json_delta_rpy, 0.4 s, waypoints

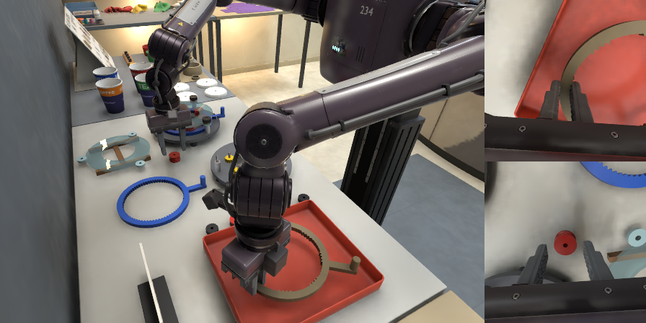R 582 -143 41, 0 0 -100, 100 0 0, 46. L 569 336 52, 0 0 -100, -92 -38 0, 13. Base. Camera 719 587 519, -35 -73 -59, -90 43 1

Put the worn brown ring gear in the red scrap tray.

{"right": {"position": {"x": 0.5, "y": 0.2, "z": -0.4}, "rotation": {"roll": 0.1, "pitch": 0.0, "yaw": 0.0}}, "left": {"position": {"x": 0.0, "y": 0.4, "z": -34.5}, "rotation": {"roll": 0.2, "pitch": 0.2, "yaw": 0.0}, "grip": 0.27}, "base": {"forward": -0.2, "left": -0.1, "turn_left": 0.0}}
